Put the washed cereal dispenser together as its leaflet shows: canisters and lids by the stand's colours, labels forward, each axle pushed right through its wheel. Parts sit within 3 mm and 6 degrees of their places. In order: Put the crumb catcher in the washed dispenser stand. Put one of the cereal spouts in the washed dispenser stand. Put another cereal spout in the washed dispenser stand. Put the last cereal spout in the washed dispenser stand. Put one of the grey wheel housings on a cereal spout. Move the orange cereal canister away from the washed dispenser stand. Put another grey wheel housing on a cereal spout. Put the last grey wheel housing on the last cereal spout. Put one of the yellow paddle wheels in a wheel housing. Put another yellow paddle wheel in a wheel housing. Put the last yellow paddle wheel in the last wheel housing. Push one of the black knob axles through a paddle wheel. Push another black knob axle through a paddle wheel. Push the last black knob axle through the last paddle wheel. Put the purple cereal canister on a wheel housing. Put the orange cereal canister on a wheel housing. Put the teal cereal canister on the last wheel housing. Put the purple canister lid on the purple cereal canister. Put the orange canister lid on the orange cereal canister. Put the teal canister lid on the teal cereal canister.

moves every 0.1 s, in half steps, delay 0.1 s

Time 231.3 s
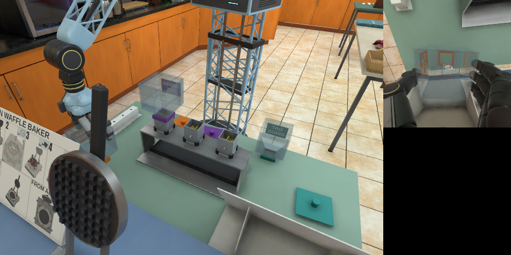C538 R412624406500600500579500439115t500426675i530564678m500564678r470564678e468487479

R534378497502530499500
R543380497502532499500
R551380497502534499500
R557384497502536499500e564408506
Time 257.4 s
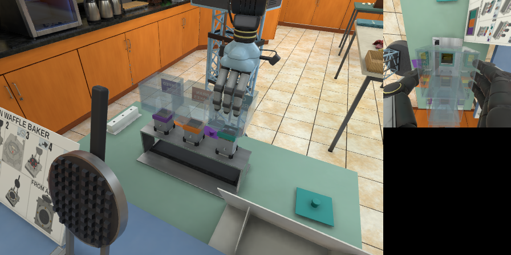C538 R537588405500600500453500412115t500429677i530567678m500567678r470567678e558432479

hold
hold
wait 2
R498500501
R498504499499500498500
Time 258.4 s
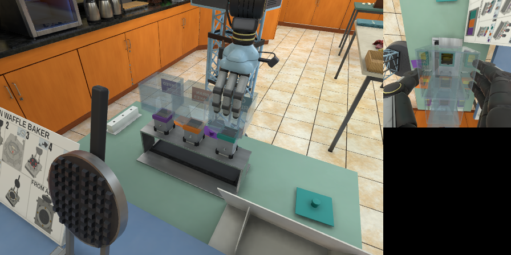C538 R537590405501600499453500412115t500429677i530567678m500567678r470567678e557433478

R500508500
R498508501
R500508500
R500508500
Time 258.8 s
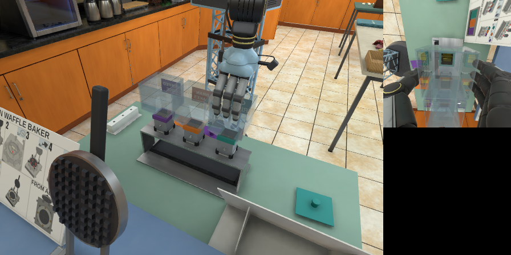C538 R537592405501600499453500412115t500429677i530567678m500567678r470567678e557435477

R498508501
R498508501
R499508502
hold
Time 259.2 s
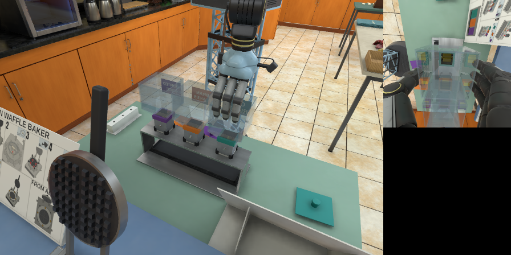C538 R537593404501600500453500412115t500429676i530567678m500567678r470567678e556435476

R500498500
hold
hold
hold
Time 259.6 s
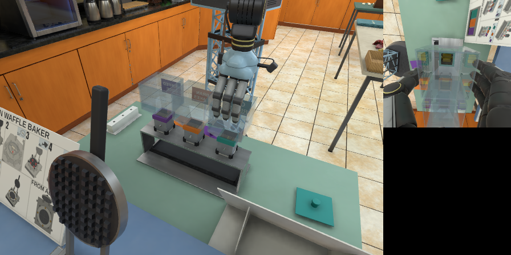C538 R537593404501600500453500412115t500429676i530567678m500567678r470567678e556435476

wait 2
R501502502t500511501i500494501m500494501r500494501
Rt500501500i500500501m500500501r500500501
Rt500499500i500501500m500501500r500501500
hold
Rt500499500i500500499m500500499r500500499
Rt500499500i500501500m500501500r500501500
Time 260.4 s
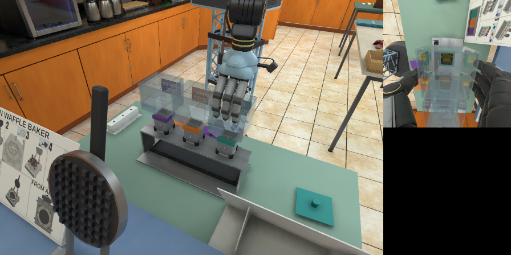C538 R537593405501600499453500412119t500427676i530569678m500569678r470569678e557435476

R498492501t500495500i500505500m500505500r500505500
R498482501t500491500i500509500m500509500r500509500
R500470500t500493500
R501462502t500497500i500504500m500504500r500504500
R500462500
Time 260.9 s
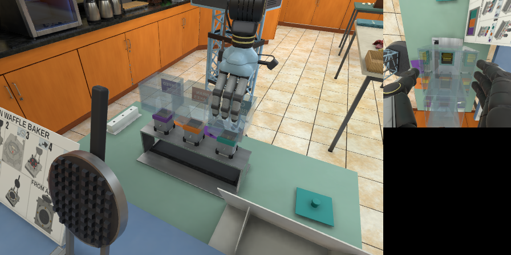C538 R537589405501600499453500412135t500419676i530577678m500577678r470577678e557432479

R500468500
R500480500
R500492500
hold
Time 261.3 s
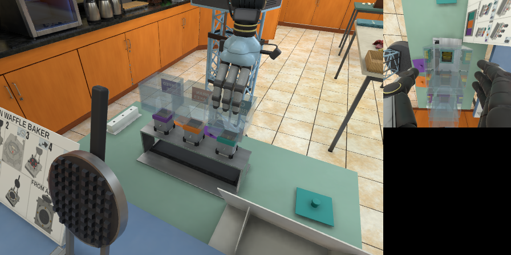C538 R537584405501600499453500412135t500420676i530578678m500578678r470578678e557429481

hold
R500486525t500504500i500497500m500497500r500496500
R503472551t500508500i500493500m500493500r500492500
R505466581500498500500t500511500i500490500m500490500r500490500
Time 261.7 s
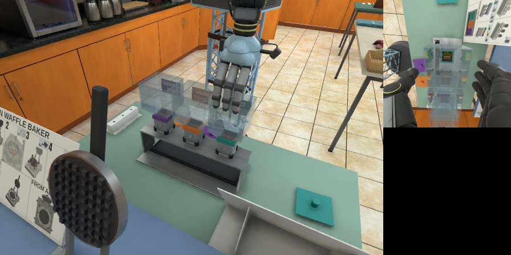C538 R537582407501600500453500412131t500422676i530576678m500576678r470576678e557425484

R508472599500496500500t500510500i500489500m500489500r500489500
R508482608502496499500i500489500m500489500r500489500
R509490611502496499500t500505500i500489500m500489500r500488500
R505502612502494501500t500505500i500489500m500489500r500488500
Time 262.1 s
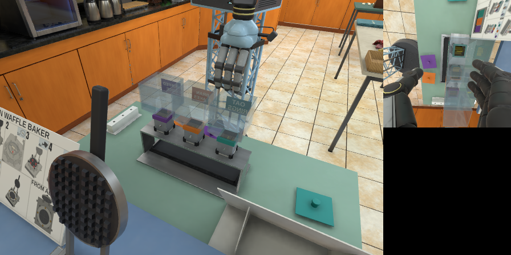C538 R538577424501600499455499411110t500431676i530565678m500565678r470564678e556416493

R503514611502494501500t500507500i500489500m500489500r500488501
R501534603502494499500t500509500i500489500m500488500r500489501
R496554592502494499500t500510500i500488500m500488500r500489500
R490574579502494499500t500510500i500488500m500488500r500489500
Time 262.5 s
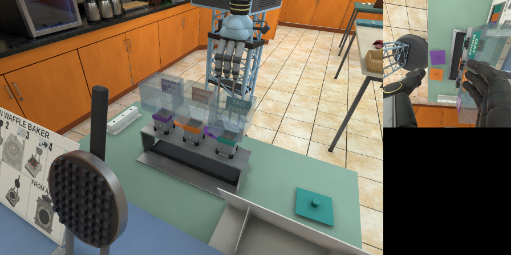C538 R539582449500600499459499409088t500439676i530550678m500549678r470548679e552410499

R489586565502494499500t500510500i500488500m500488500r500488500
R487596551502496499500t500509500i500490500m500495500r500495500
R484602542t500510500i500495500m500495500r500495500
R482604532500496500500t500511500i500496500m500496500r500496500
